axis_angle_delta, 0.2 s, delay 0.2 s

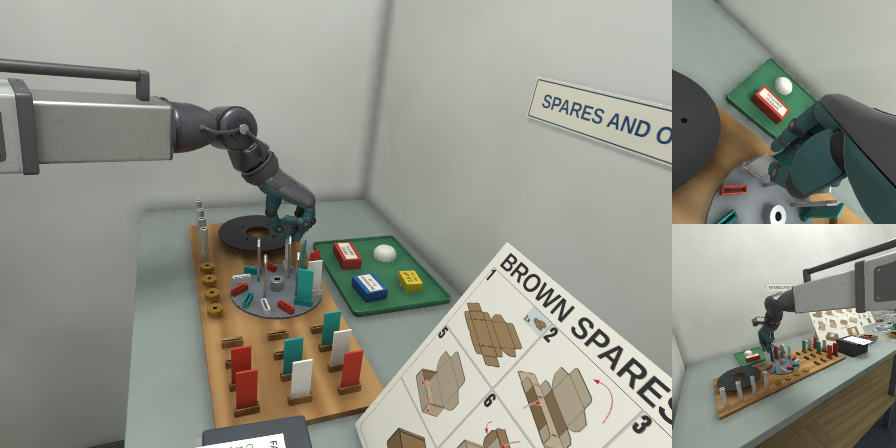R 772 66 948, -1 -1 -100, 99 -15 -1, 9, tips 15 36 122, 24 60 122, 6 60 123, -9 32 78, -18 32 70. Base. Camera 439 -605 1335, 49 76 -43, 86 -50 9

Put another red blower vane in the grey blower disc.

position: -2.6 -3.3 3.9; rotation: 0.01 0.04 -1.00 15.7; gripper: 1.0; thumb: 0.0 0.0 0.0; index: 0.0 0.0 0.0; middle: 0.0 0.0 0.0; ring: 0.0 0.0 0.0; little: 0.0 0.0 0.0
